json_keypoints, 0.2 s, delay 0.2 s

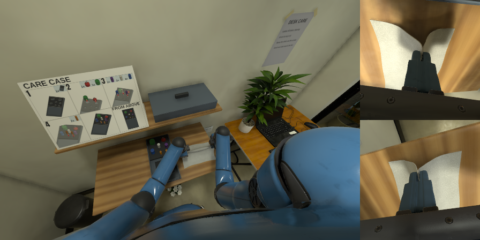R 448 -393 82, 13 -1 -99, -99 8 -13, 3. L 464 -178 81, 14 -23 -96, 98 -8 17, 3. Base. Camera 103 -24 905, 61 -20 -77, -32 -95 0
{"right": {"points": [432.1, -391.1, 200.9, 459.5, -393.6, 83.6, 436.9, -391.8, 80.5]}, "left": {"points": [446.4, -150.8, 196.3, 474.9, -178.9, 82.6, 452.6, -177.1, 78.8]}, "base": [0.0, 0.0, 0.000]}

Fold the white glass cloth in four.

{"right": {"points": [392.5, -382.7, 251.7, 434.8, -401.1, 140.1, 412.1, -391.3, 132.9]}, "left": {"points": [469.9, -177.9, 245.3, 517.2, -206.1, 137.9, 495.2, -196.5, 128.8]}, "base": [-0.3, 0.1, 0.000]}
